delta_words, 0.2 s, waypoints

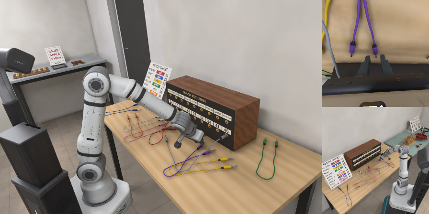R 124 641 901, 39 82 42, -72 -1 69, 24. Base. Camera 682, -5 43 90, 99 11 0

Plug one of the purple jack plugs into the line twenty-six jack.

R down 19 away 1 ccw 1 B500500500
